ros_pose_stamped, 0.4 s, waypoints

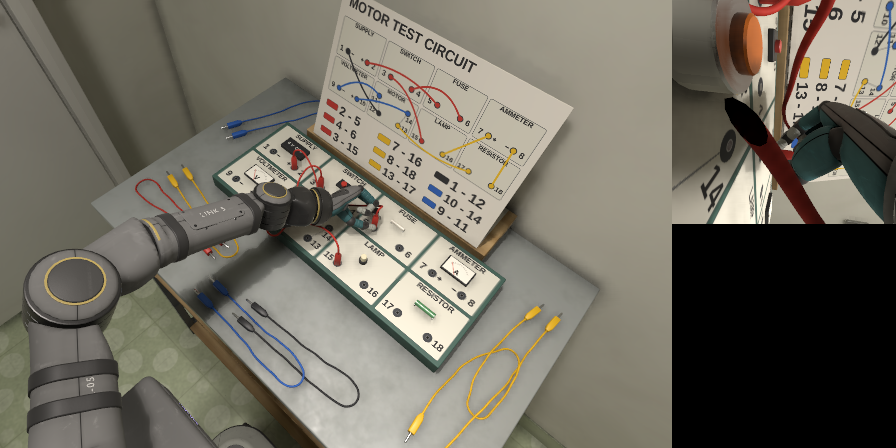R 621 135 53, 29 -71 -65, 96 18 23, 4, tips 7 27 103, 13 51 104, 6 36 59. Base. Camera 220 -93 744, 42 33 -84, 67 -74 4
pose: {position: {x: 0.6211, y: 0.1353, z: 0.0532}, orientation: {x: 0.615, y: 0.667, z: -0.178, w: 0.380}}
gripper: {position: 0.0036}
thumb: {thumb_x: 0.0069, thumb_y: 0.0273, thumb_z: 0.1034}
index: {index_x: 0.0134, index_y: 0.0509, index_z: 0.1045}
middle: {middle_x: 0.0057, middle_y: 0.0361, middle_z: 0.0594}
base: {forward: 0.0000, left: 0.0000, turn_left: 0.000}

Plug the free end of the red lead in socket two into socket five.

pose: {position: {x: 0.6213, y: 0.1352, z: 0.0543}, orientation: {x: 0.615, y: 0.668, z: -0.179, w: 0.379}}
gripper: {position: 0.0151}
thumb: {thumb_x: 0.0125, thumb_y: 0.0213, thumb_z: 0.1045}
index: {index_x: 0.0124, index_y: 0.0609, index_z: 0.1055}
middle: {middle_x: 0.0056, middle_y: 0.0362, middle_z: 0.0620}
base: {forward: 0.0002, left: 0.0000, turn_left: 0.000}
